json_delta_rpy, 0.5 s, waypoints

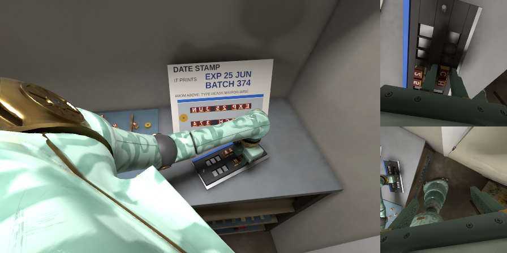R 428 -242 533, 2 0 -100, 0 -100 0, 110. L 468 178 41, 0 1 -100, -29 -96 -1, 27. Base. Head 46 51. Camera 85 55 669, 44 46 -77, 72 -70 0

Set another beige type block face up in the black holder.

{"right": {"position": {"x": -0.3, "y": 0.1, "z": 0.2}}, "left": {"position": {"x": -16.0, "y": 26.0, "z": 29.8}, "rotation": {"roll": -0.1, "pitch": 0.0, "yaw": -1.0}}, "base": {"forward": -0.1, "left": 0.1, "turn_left": 0.0}}
